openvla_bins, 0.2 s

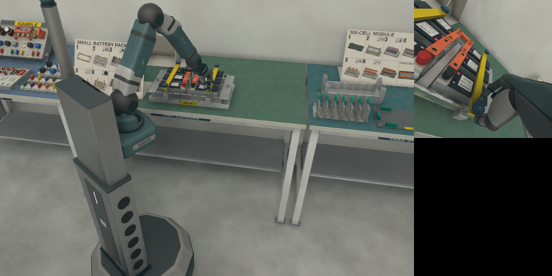R 7 -258 1878, 13 81 57, 49 -55 68, 11, tips 9 28 124, 21 63 124, 7 45 63. Base. Camera 1947, -1 -78 -63

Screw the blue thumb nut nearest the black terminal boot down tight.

128 128 128 140 140 157 0 129 128 128 128 128 128 128 128 128 128 128 128
